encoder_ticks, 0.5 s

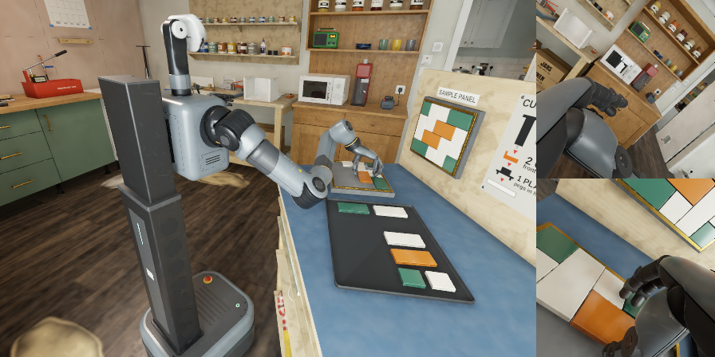R joints 22 46 -15 100 8 -95 72, 603 -443 42, 6 -10 -99, 55 -83 12, 58, tips 16 9 124, 27 83 125, 6 84 125, -13 40 66. L joints -18 36 32 135 -118 40 -107, 493 277 251, 67 -73 -15, -74 -67 -7, 96, tips 17 13 122, 29 -106 123, 6 -107 125, -18 -107 121. Torso joints 622. Base. Camera -432 -787 509, 68 58 -45, 66 -75 2
2293,2569,1881,3182,2137,962,2872,58,16,9,124,27,83,125,6,84,125,-13,40,66,1845,2458,2408,3584,708,2507,834,96,17,13,122,29,-106,123,6,-107,125,-18,-107,121,622,0,0,2048

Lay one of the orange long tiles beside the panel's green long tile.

2298,2572,1883,3170,2140,970,2866,56,18,12,124,27,83,125,6,84,125,-13,40,67,1845,2459,2408,3584,706,2508,835,96,17,13,122,29,-106,124,6,-107,125,-18,-107,121,622,0,0,2048
